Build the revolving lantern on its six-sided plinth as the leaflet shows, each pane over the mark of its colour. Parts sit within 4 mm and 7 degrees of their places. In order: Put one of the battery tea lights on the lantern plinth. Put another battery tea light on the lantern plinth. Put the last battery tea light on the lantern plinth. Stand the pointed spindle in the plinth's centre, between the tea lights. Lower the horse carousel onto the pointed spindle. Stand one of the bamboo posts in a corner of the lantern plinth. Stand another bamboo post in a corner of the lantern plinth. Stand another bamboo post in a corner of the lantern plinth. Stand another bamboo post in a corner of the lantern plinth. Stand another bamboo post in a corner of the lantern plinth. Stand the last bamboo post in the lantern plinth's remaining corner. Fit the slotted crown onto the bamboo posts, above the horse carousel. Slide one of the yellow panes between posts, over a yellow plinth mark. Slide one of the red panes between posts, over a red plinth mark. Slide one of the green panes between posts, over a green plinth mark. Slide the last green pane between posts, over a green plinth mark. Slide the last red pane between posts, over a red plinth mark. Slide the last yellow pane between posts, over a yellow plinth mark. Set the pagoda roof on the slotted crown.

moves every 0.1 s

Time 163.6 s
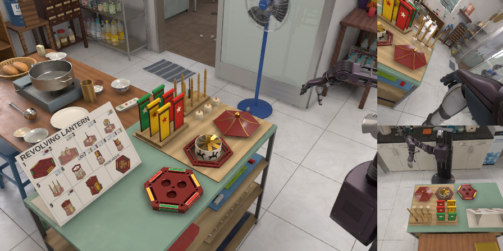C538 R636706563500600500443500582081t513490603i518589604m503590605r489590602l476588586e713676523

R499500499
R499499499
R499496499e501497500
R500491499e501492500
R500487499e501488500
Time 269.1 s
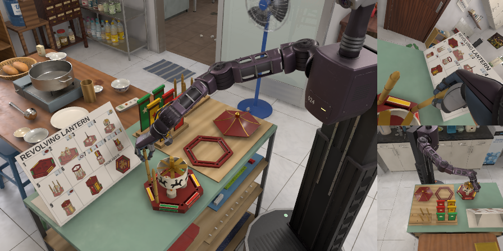C538 R463719484500600500400500495007t512529604i520548606m505549605r492535551l483533546e534660532

hold
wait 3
Ri500498499m500499499l501499500
hold
hold
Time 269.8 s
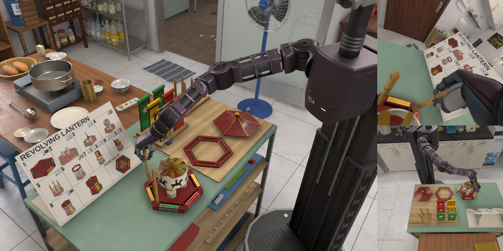C538 R463719484500600500400500495007t512529604i520548605m505550605r492535551l483532546e534660532

hold
hold
R502499500
R503499501
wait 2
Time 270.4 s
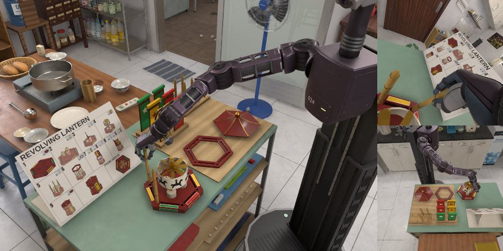C538 R463719485500600500400500496007t512530604i520548605m505550605r492535551l483532546e534660533

hold
hold
R502501499500500501500
R503504499500500502500
R503505500
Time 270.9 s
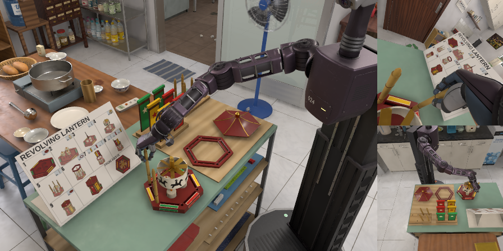C538 R463721485498600500400498496007t512530604i520548605m505550605r492535551l483532546e534660533

R502505500
R502505499
R502505499499500500500
R502505500
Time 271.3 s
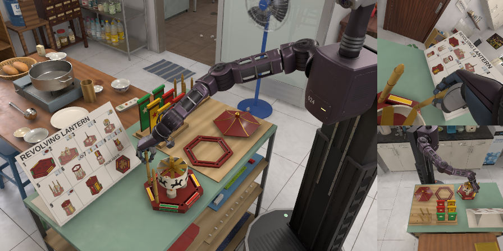C538 R464723485498600499400498496007t512530604i520548605m505550605r492535551l483532546e535662533

R502506501498500500500
R502506500
R501505500
R501502499
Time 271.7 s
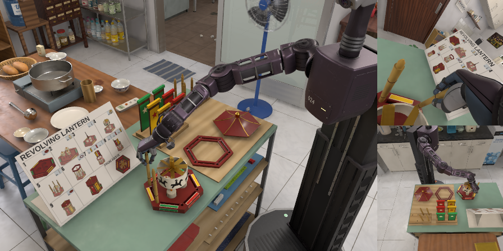C538 R464725485498600497400498495006t512530604i520548605m505550605r492535551l483532546e535663533

hold
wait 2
R501499500t500502500i500499500m500499500
R502498500t500499500i500501500m500501500
Rt500498500i500502500m500503500
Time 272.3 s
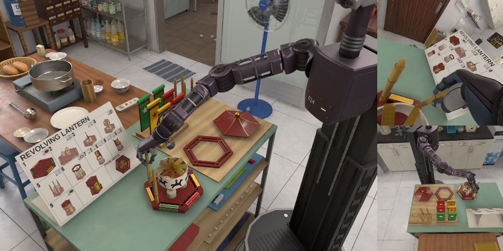C538 R464725485498600498400498495008t512529605i521548605m505550605r492535551l483532546e535663533

R501497499t500496500i500505500m500505500
R501492499t500490500i500512500m500510500r500500501l500500501
R501484499m500508500r500499502
R502474500r500499503l500500501e496485509
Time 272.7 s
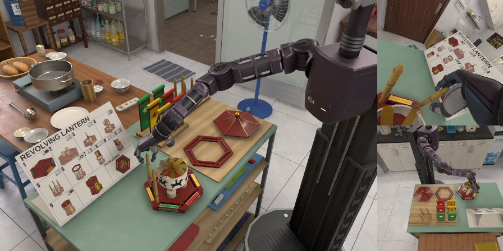C538 R464721485498600497400498495027t512520605i521559605m505560605r492534553l483532547e535662534

R502467500l500500501e495481510
R501468500m501500500l500500501
R502474501i499500500r500500501l500500501
R503481508500502500500
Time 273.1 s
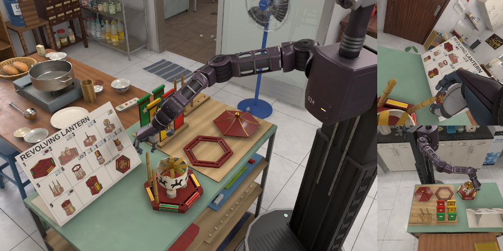C538 R464710485498600498400498496029t512518605i520561605m505560605r492534555l483532549e533656538

R504485517500504500500r500500501l500500501
R506487533500507500500
R507486545500509500500
R508487554500511500500l500501501
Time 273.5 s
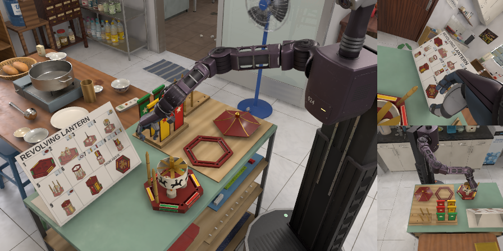C538 R466704500498600497400498506029t512518605i520561605m506560605r492534555l482532549e534653549

R509488556501513499500e511490542
R509491557501514499500e513490540
R508492557500515499500e514492537
R507494558500516499500e515494534
